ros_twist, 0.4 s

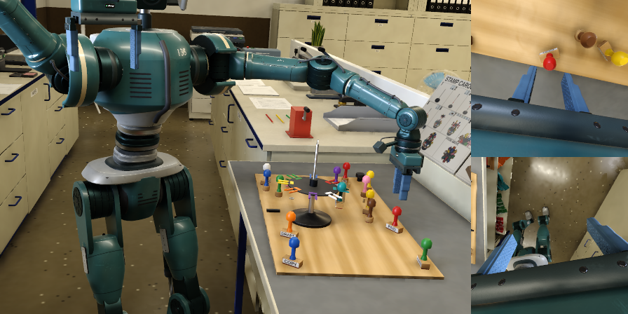R 388 -269 480, 0 0 -100, 0 -100 0, 110. L 548 510 123, 0 0 -100, -83 56 0, 40. Base. Camera 1334 -678 621, -75 58 -30, 60 80 5

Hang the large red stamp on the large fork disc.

right_twist: {linear: {x: 0.000, y: 0.000, z: 0.000}, angular: {x: 0.00, y: 0.00, z: 0.00}}
right_gripper: {position: 0.110}
left_twist: {linear: {x: 0.000, y: 0.000, z: -0.088}, angular: {x: 0.00, y: 0.00, z: 0.00}}
left_gripper: {position: 0.040}
cmd_vel: {linear: {x: 0.000, y: 0.000}, angular: {z: 0.000}}
